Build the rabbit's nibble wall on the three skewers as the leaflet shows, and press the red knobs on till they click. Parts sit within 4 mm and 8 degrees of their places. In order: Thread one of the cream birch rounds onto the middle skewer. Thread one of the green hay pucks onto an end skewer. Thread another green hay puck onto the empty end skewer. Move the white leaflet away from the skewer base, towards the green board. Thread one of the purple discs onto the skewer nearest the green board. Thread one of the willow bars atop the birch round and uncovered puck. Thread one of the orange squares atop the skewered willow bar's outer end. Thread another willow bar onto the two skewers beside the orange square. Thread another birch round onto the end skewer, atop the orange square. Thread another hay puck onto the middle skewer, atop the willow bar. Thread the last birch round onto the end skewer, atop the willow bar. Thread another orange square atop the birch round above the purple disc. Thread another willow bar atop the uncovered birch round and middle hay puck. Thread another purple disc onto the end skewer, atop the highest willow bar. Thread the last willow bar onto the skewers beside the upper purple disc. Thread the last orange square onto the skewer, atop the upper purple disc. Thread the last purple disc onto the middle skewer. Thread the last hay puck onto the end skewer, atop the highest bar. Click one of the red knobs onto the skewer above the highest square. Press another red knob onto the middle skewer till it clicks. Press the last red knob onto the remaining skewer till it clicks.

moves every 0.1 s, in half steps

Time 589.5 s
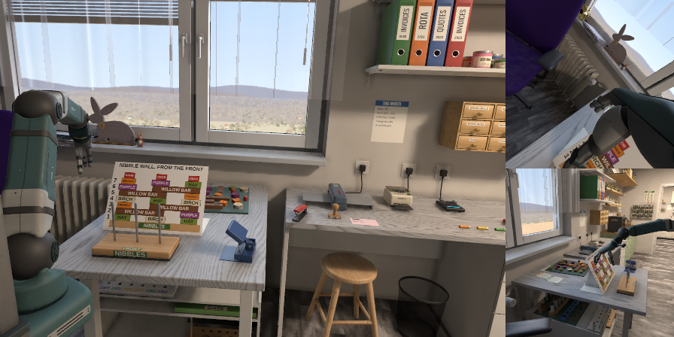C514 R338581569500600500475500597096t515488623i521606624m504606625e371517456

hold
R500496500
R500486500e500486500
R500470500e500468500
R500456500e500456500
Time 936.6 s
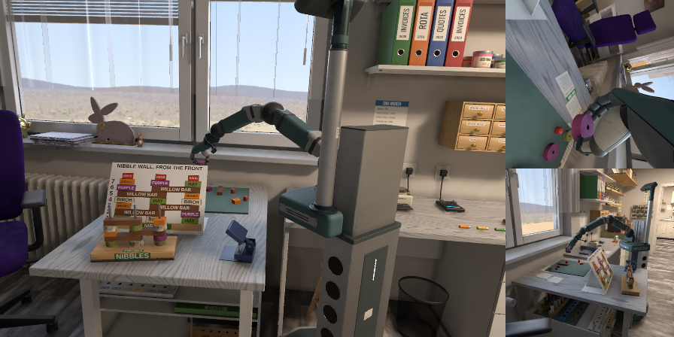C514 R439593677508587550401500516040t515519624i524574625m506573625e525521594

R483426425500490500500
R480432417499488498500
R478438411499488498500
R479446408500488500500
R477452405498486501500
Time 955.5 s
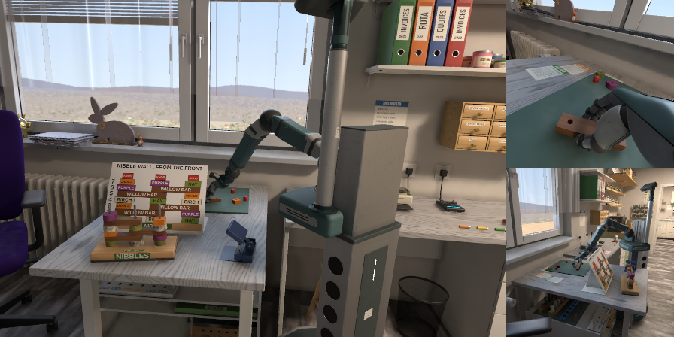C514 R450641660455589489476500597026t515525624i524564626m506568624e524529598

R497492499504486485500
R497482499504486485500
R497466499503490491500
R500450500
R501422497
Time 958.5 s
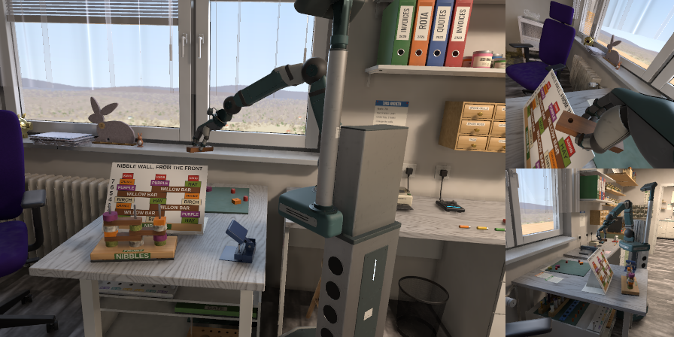C514 R447561595470592476438500578026t516525624i524564626m506568625e558481553

R499484402500482500500
R500484389500478500500
R499492387499478498500t502514497i499492498
R497494386499478498500t502515496i498491497m499494498
R495500382499476498500t502517496i498490497
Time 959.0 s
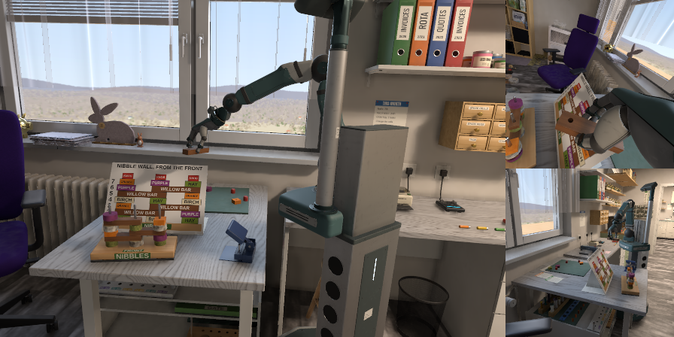C514 R448558567475593471424500565025t516525624i524564626m506568625e564479547

R495502382500476500500
R495508382498476501500m500494498
R495510382498476501500
R494514381498476501500
R495516382500476500500
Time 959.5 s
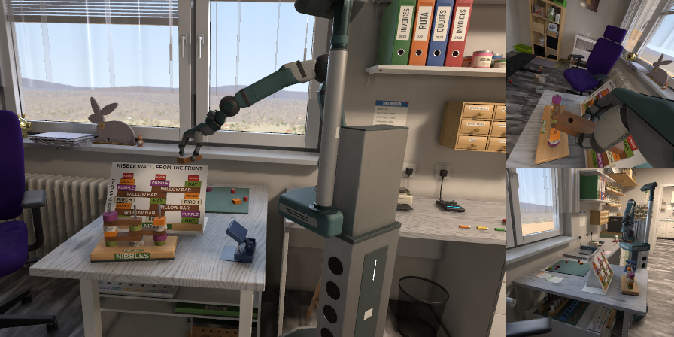C514 R447561539482592467412499547025t516525624i524564626m506567625e565479544

R494520381499476498500
R494522384499476498500
R494526384498476501500
R494528384498476501500
R494530384498478501500
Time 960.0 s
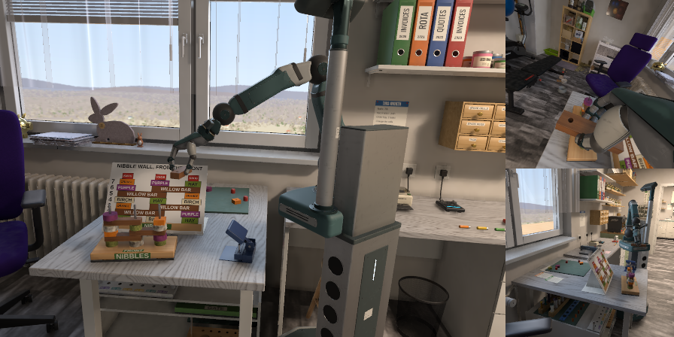C514 R445567510490593464404500528025t516525624i524564626m506567625e558480539

R495532385498478501500
R494534388498480501500
R496536387499480498500
R494538388500480500500
R496540391498482501500
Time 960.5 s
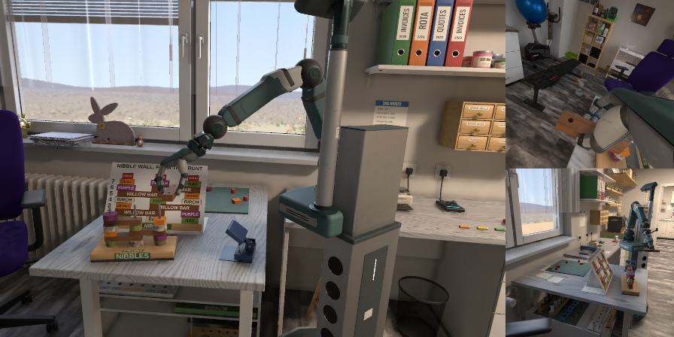C514 R444576482496593463400500510025t516525624i524564626m506567625e548485531

R498546393498482501500
R497550396498484501500
R498552407498486501500
R499552431498490501500
R500540457498494501500t501517496
